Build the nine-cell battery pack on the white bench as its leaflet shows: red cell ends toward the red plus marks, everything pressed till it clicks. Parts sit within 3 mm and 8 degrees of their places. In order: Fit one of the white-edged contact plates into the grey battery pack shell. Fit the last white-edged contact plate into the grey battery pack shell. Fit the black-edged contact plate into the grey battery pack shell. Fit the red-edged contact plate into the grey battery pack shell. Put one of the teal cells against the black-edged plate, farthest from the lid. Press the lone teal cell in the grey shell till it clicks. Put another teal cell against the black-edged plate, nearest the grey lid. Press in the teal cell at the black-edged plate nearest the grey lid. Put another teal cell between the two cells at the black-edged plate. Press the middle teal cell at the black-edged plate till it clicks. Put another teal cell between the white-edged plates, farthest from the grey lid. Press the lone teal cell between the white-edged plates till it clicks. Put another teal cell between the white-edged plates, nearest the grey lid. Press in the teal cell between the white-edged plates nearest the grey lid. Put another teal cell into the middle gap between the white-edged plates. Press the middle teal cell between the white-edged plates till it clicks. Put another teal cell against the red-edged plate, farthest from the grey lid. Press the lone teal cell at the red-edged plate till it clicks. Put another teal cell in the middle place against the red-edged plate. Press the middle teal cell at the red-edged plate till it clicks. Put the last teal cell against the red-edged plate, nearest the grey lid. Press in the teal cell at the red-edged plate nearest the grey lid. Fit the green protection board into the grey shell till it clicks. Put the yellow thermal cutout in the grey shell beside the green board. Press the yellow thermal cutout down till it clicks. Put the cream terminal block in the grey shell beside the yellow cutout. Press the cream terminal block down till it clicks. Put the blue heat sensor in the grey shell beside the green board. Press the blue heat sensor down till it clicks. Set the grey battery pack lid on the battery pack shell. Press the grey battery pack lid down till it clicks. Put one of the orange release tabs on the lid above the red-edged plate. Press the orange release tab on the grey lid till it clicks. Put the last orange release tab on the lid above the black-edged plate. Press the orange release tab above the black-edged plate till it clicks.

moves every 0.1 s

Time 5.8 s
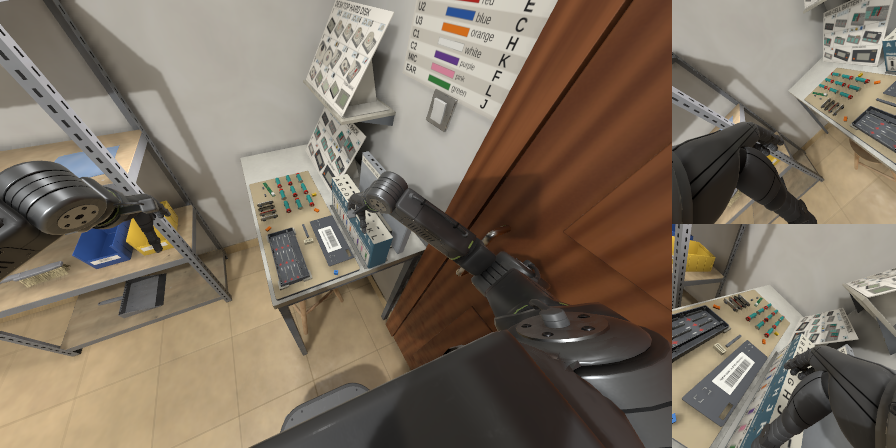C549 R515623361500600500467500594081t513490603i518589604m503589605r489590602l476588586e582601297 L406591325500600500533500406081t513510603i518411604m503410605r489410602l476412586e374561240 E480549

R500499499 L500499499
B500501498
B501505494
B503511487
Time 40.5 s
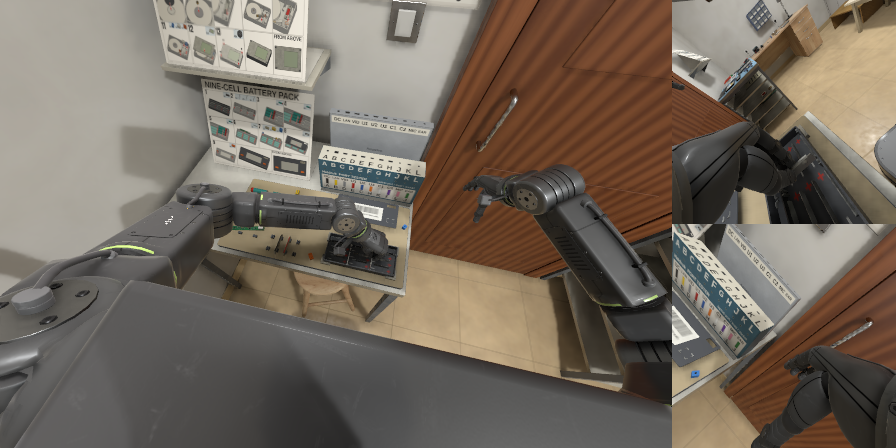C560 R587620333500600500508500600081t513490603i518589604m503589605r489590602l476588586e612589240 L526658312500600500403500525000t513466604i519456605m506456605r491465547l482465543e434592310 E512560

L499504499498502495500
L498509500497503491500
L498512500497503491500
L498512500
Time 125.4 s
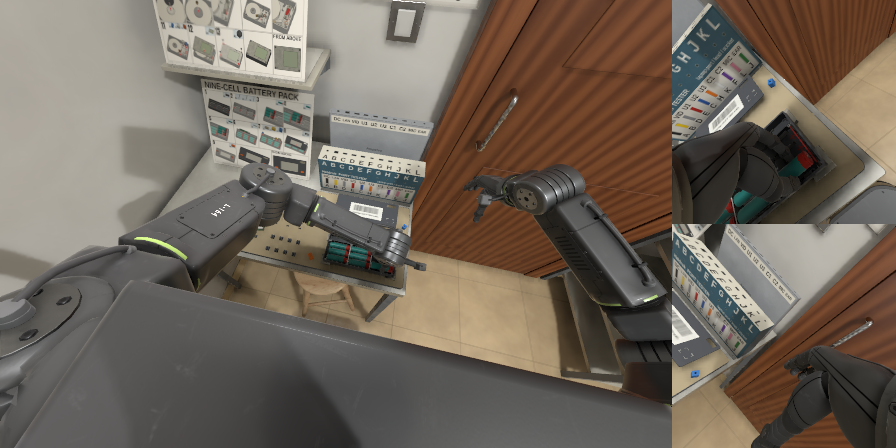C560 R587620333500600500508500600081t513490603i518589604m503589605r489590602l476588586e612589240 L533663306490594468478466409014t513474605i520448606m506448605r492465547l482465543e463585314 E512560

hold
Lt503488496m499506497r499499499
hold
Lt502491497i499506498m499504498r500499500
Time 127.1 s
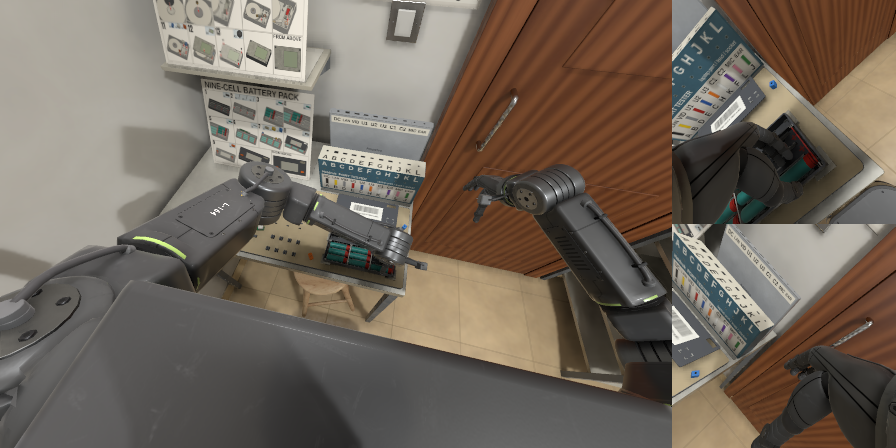C560 R587620333500600500508500600081t513490603i518589604m503589605r489590602l476588586e612589240 L533661306490594468478466409028t513481605i520440606m505440605r492466554l482467549e463584314 E512560

Ll500500501
L498499499
L497497495
L496495490500501499500
L495496486
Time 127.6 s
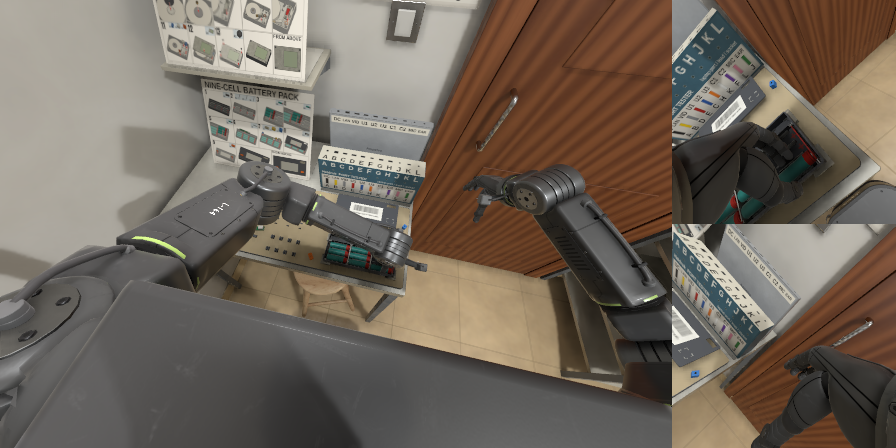C560 R587620333500600500508500600081t513490603i518589604m503589605r489590602l476588586e612589240 L533660304490594468477466409028t513481605i520440606m505440605r492466555l482467550e462584314 E512560

L495499485499501498500
L495504489e498501500
L497506493e500502499
L498506497
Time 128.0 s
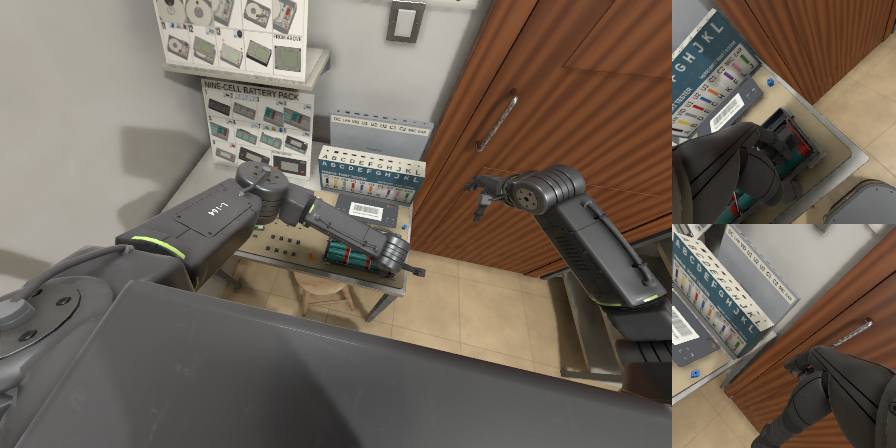C560 R587620333500600500508500600081t513490603i518589604m503589605r489590602l476588586e612589240 L532660302492594467476466409028t513481605i520441605m505440605r492466555l482467550e461584315 E512560

Li500501500
hold
hold
L495496497t500502499i499497500m500497500
L489488500500500501500i499496500m500496500e495485509
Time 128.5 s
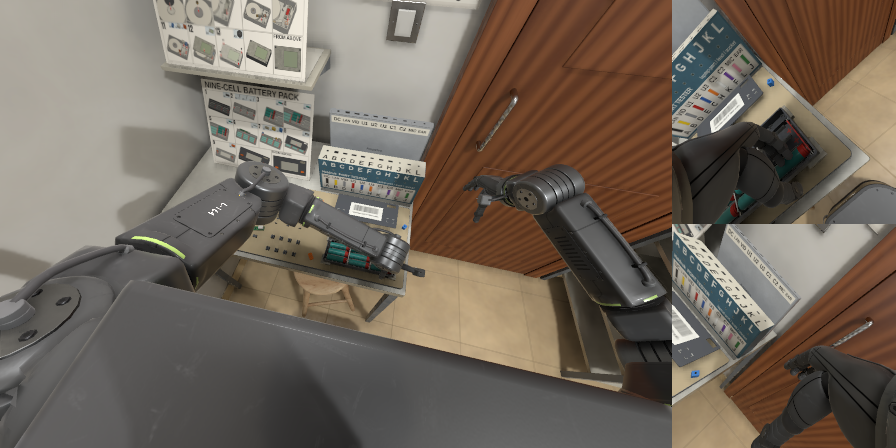C560 R587620333500600500508500600081t513490603i518589604m503589605r489590602l476588586e612589240 L531660301492594467476466409029t513482604i520440605m505440605r492466555l482467550e461584315 E512560

L469486511502500500500i499496500e478476515
L449487524504500499500t500501500i500498500m500499500e457471518
L429493534505500499500i501500500e436475514
L417496539506500499500e423476508
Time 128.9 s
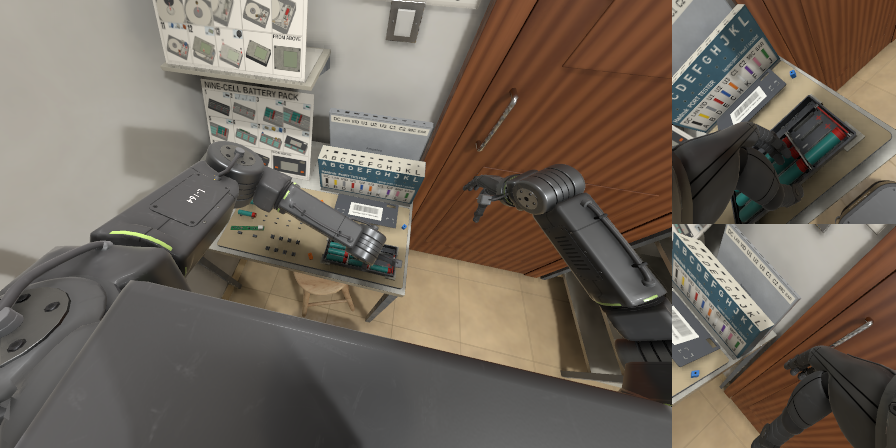C560 R587620333500600500508500600081t513490603i518589604m503589605r489590602l476588586e612589240 L516657309493596472476471407033t513483604i520437605m505438605r492466555l482467550e450577319 E512560

L411498541507500499500e414481498
L409499541508500498500e413481489
L409499541508500498500e415480481
L409499541508500498500e420477475
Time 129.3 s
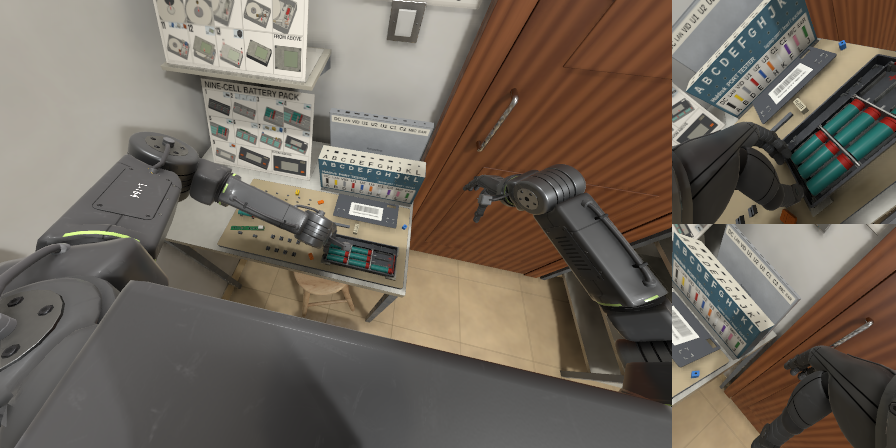C560 R587620333500600500508500600081t513490603i518589604m503589605r489590602l476588586e612589240 L489657323495598480475479405033t513483604i520438605m505438605r492466555l482467550e424571318 E512560

L409499542508500499500e426476470
L409499542508500499500e432480464
L409499542508500499500
L409499542508500498500
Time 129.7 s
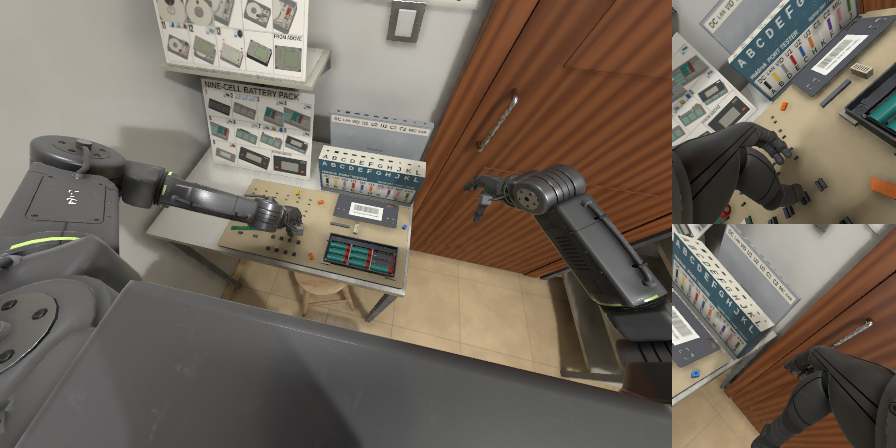C560 R587620333500600500508500600081t513490603i518589604m503589605r489590602l476588586e613589240 L462657337497599488475487404033t513483604i520438605m505438605r492466555l482467550e401564308 E512560

L409499542508500498500
L409499542508500498500
L412499540508500499500
L419500536507500499500
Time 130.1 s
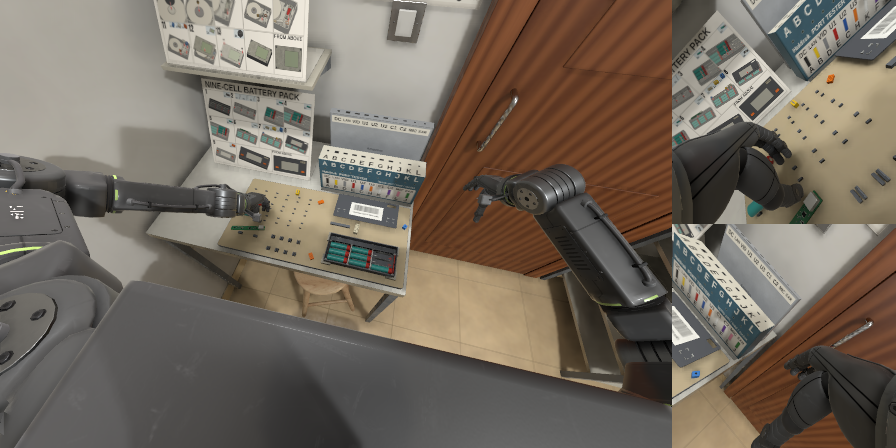C560 R587619333500600500508500600081t513490603i518589604m503589605r489590602l476588586e613589240 L434657351499600495474495403033t513483604i520438605m505438605r492466555l482467550e388560296 E512560

L437504528506499499500
L457509519
L476509510
hold
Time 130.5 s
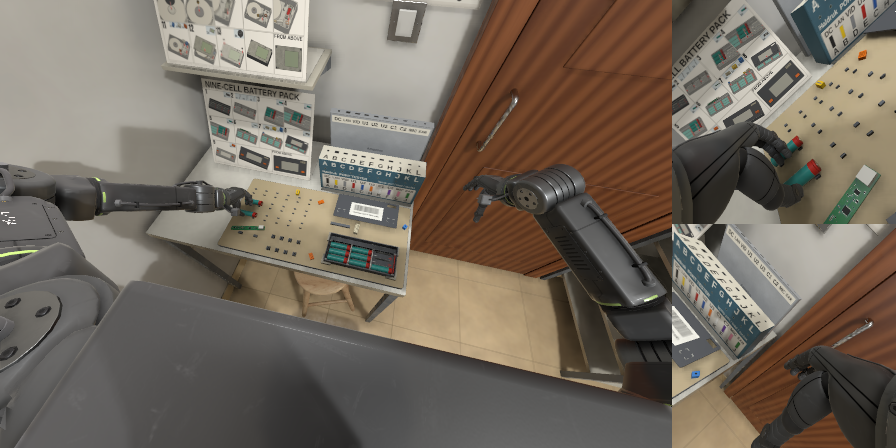C560 R587619333500600500508500600081t513490603i518589604m503589605r489590602l476588586e613589240 L421659358500600499475499403033t513483604i520438605m505438605r492466555l482467550e386560293 E512560

hold
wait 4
L501499499
L502499499
hold
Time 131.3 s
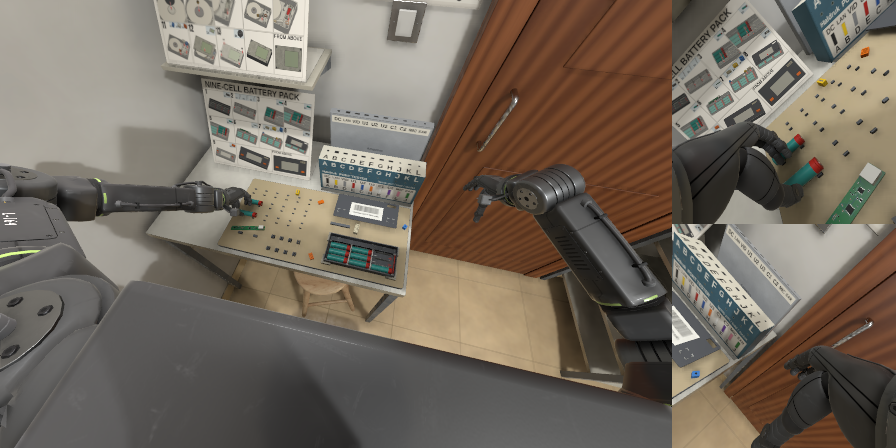C560 R587619333500600500508500600081t513490603i518589604m503589605r489590602l476588586e613589240 L420660358500600500475500403033t513483604i520438605m505438605r492466555l482467550e386561293 E512560

hold
L501499499
hold
hold
L500510499t500496500i500504500m500505500
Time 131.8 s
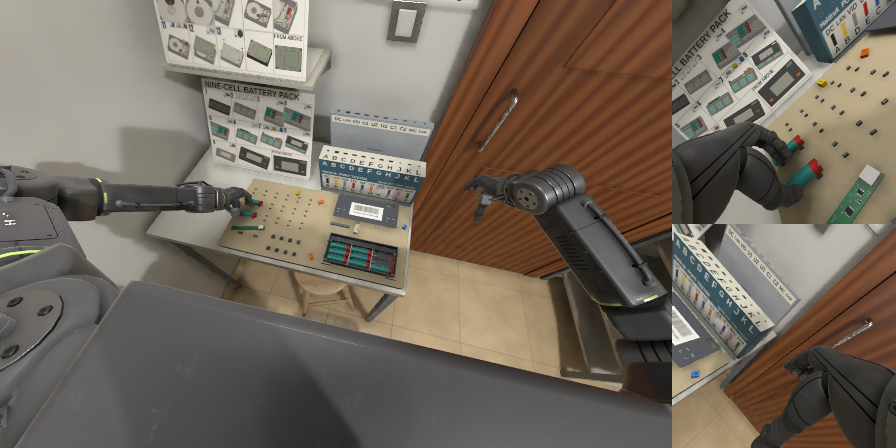C560 R587619333500600500508500600081t513490603i518589604m503589605r489590602l476588586e613589240 L421660358500600500475500403032t513483604i520438605m505438605r492466555l482467550e386561293 E512560

L500519499
L500522499t500496500i500505500m500505500
L501518499t500497500i500504500m500505500
L500510499501500500500t500497500i500504500m500505500
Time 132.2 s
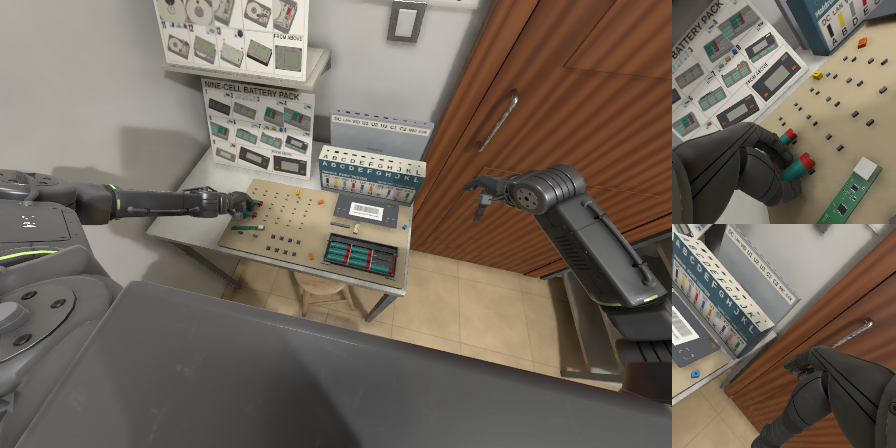C560 R587619333500600500508500600081t513490603i518589604m503589605r489590602l476588586e613589240 L421666358500600499475500403021t513478604i520444605m505445605r492466555l482467550e388565294 E512560

Lt500497500i500504500m500505500
L500501498t500496500i500504500m500505500
Li500505500m500505500
Lt499501500i500505500m500500499
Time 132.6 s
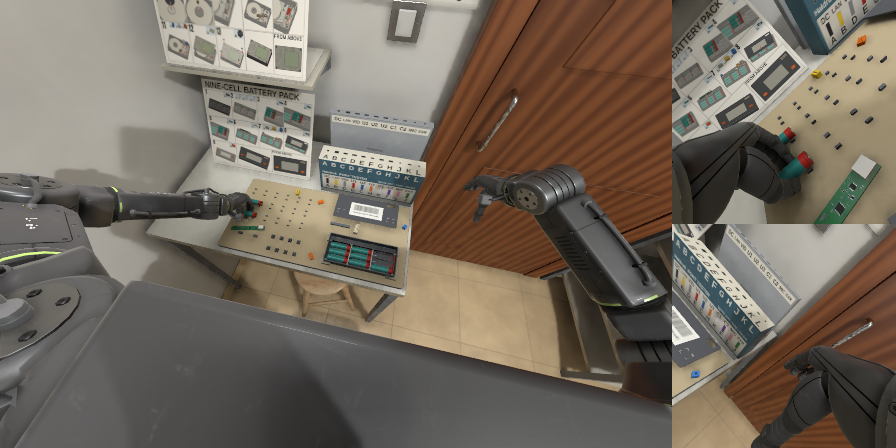C560 R587619333500600500508500600081t513490603i518589604m503589605r489590602l476588586e613589240 L421667358500600500475500403016t513476605i521448606m506449606r492466555l482467550e388567294 E512560

Lt500498500i499501500m500502499
L500499499t500492498i499502499m500504498r500500499l500500499
L500497499t501487497i499504498m499506498r500500497l500500498
L501488499t501487496i499505498m499507497
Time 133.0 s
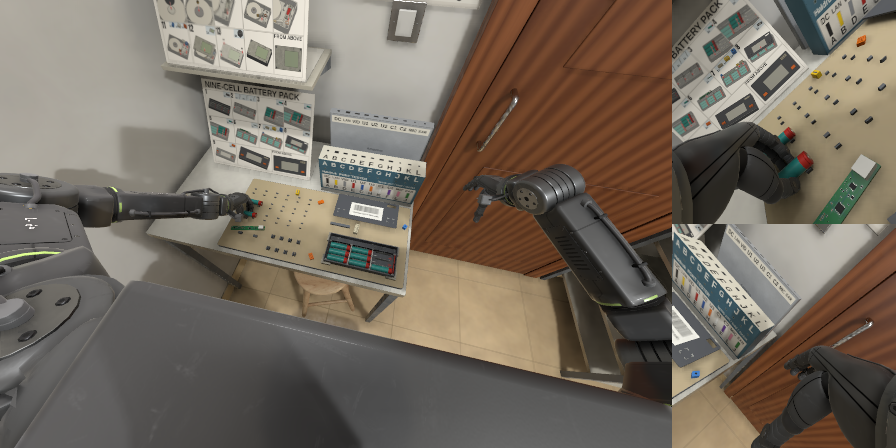C560 R587619333500600500508500600081t513490603i518589604m503589605r489590602l476588586e613589240 L421666358500600500475500403014t513475604i520448605m505449605r492466553l482467549e388566294 E512560

L505478497i499506498r500500498l501500498
L523472490499500501500r500500498l501500498
L545471481497500501500r500500498
L568479473496500501500m500507498r499500498l500500498e509493514
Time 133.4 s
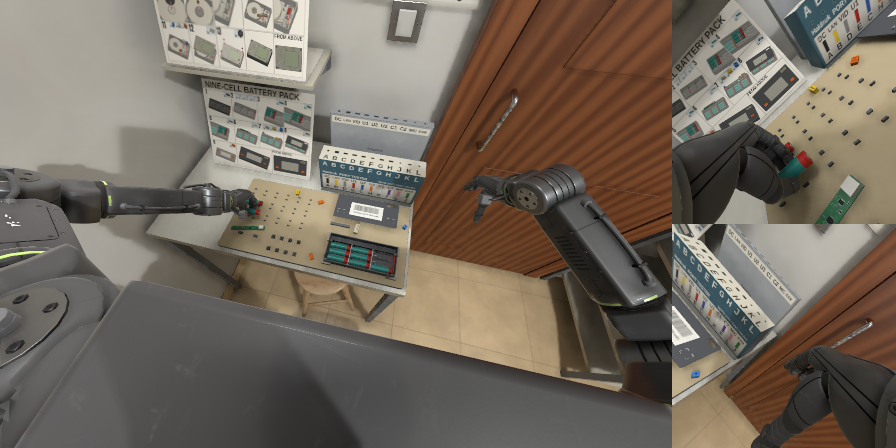C560 R587619333500600500508500600081t513490603i518589604m503589605r489590602l476588586e613589240 L428659355499600499475499403014t513475604i520448605m505449605r492466551l483467547e386562293 E512560

L582488467495500501500e519502523
L590495464494501501500r500500498l500500498e529510531
L593497462494501501500e537516535
L594498461494501501500e546519538
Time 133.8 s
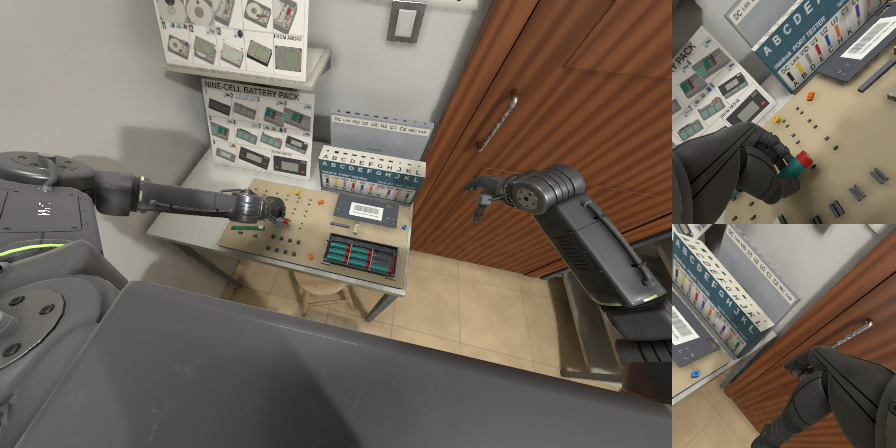C560 R587620333500600500508500600081t513490603i518589604m503589605r489590602l476588586e613589240 L455657344498600493475493403014t513475604i520448605m505449606r492466549l482467544e393564301 E512560

L593499461494500501500r500499498l500499499e554522538
L593499461494500501500e563524537
L594499461494500501500e570525534
L594499460494500501500e577526529
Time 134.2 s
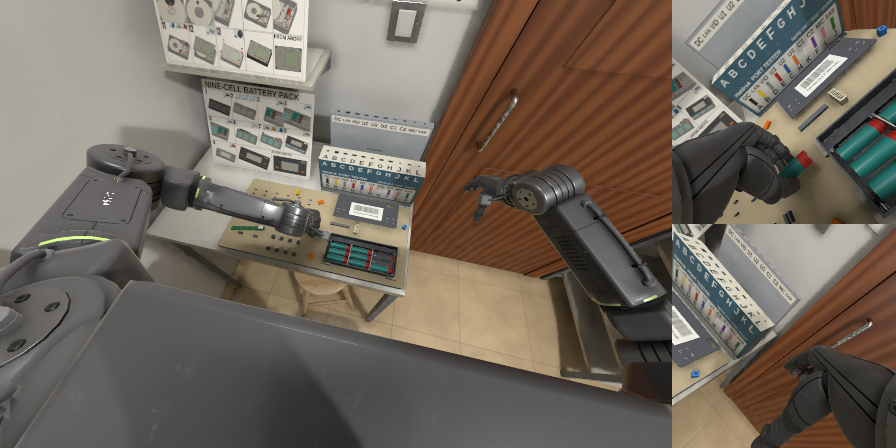C560 R587620333500600500508500600081t513490603i518589604m503589605r489590602l476588586e612589240 L484657332496599487475486404014t513475604i520448605m505449606r492465548l482466544e411571312 E512560

L594499461495501501500e582525523
L594499461495501501500r499499499l500499499e586524515
L593499461494500501500e591517510
L589499463495500501500e592509504
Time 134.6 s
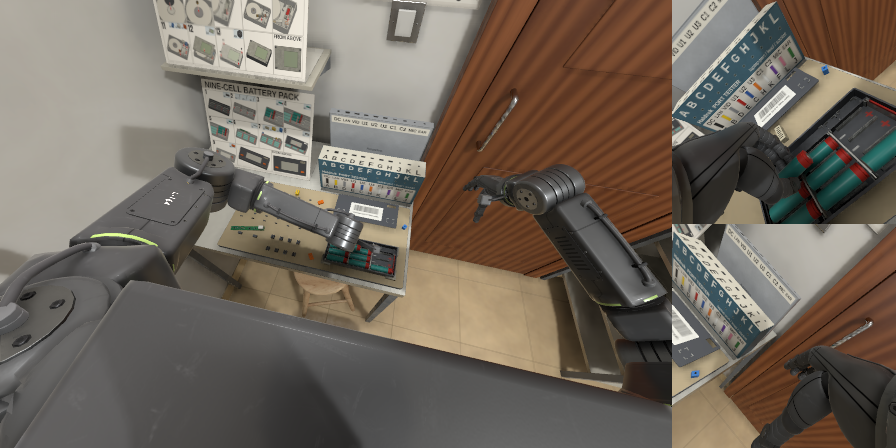C560 R587620333500600500508500600081t513490603i518589604m503589605r489590602l476588586e612589240 L513657319495598481475480405014t513475604i520448605m505449606r491465547l482465543e437579318 E512560

L582499465495500501500e585507497
L564503473e566508491
L544507480497500500500e545510489
L523507489
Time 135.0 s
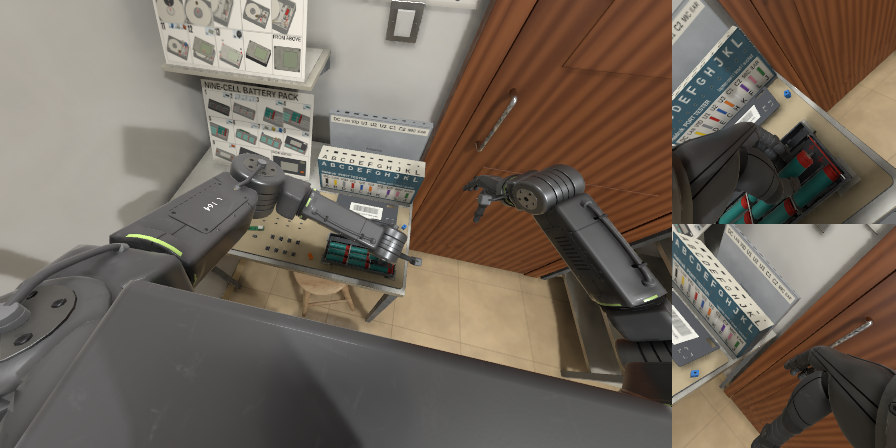C560 R587620333500600500508500600081t513490603i518589604m503589605r489590602l476588586e612589240 L532659311493597477476476406014t513475604i520448605m505449606r491464547l482465543e459581316 E512560

hold
L503501498
hold
hold
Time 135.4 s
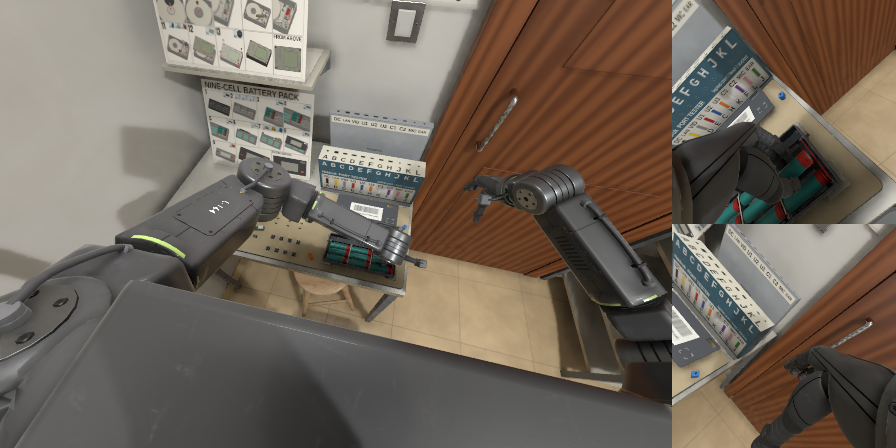C560 R587620333500600500508500600081t513490603i518589604m503589605r489590602l476588586e612589240 L535659310494597476476475406014t513475604i520448605m505449606r491464547l482465543e463582315 E512560

hold
hold
hold
L497500500
hold
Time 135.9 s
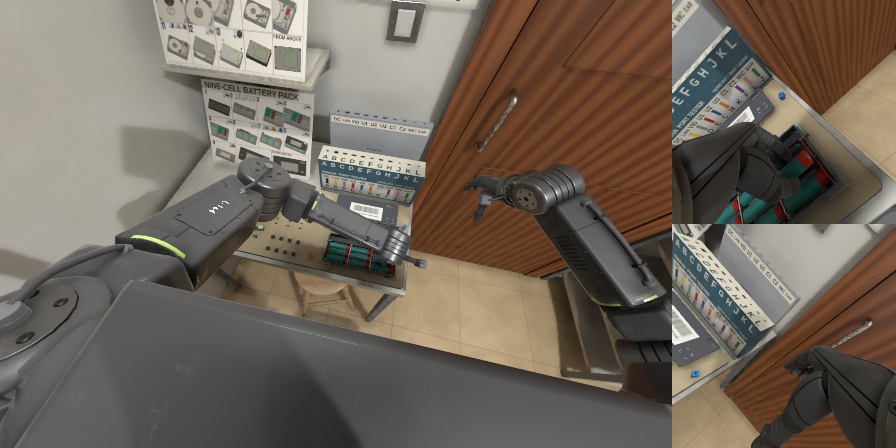C560 R587620333500600500508500600081t513490603i518589604m503589605r489590602l476588586e612589240 L534659310494597476476475406014t513475604i520448605m505449606r491464547l482465543e462582315 E512560

L497500499
hold
L498499499
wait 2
L500503501501502501500
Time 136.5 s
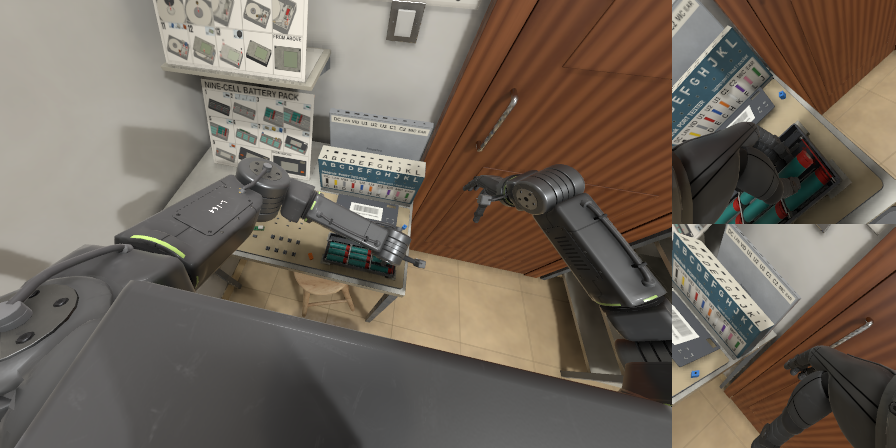C560 R587620333500600500508500600081t513490603i518589604m503589605r489590602l476588586e612589240 L534659310494597476476475406014t513475604i520448605m505449606r491464547l482465543e462582315 E512560

L501507502501504503500
L501510501
L500511500501502502500
L499508499
